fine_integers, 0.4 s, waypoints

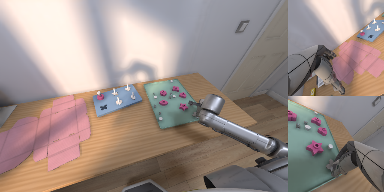R 448 -466 30, 0 0 -100, 71 -70 0, 0, tips 18 39 122, 19 61 123, 7 47 75, -10 44 67. L 380 500 325, 0 0 -100, -100 0 0, 104, tips 9 10 133, 25 -112 135, 7 -113 135, -11 -113 131. Base. Head -15 44. Camera 131 -21 595, 69 -18 -70, -26 -97 0
44766,-46581,2951,28962,12143,21,0,1778,3899,12202,1897,6110,12346,705,4746,7479,-1042,4391,6695,38019,49958,32531,22195,-22199,-9,10370,876,994,13308,2490,-11244,13485,651,-11261,13530,-1138,-11327,13128,0,0,0,-2595,7740

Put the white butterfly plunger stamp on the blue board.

44983,-46072,4699,28885,12250,-23,67,1769,4335,12087,1938,5706,12200,712,4748,7057,-1041,4491,6290,37995,49964,32537,22202,-22205,0,10370,877,994,13308,2490,-11244,13485,651,-11260,13530,-1138,-11327,13128,-10,11,2,-2587,7741
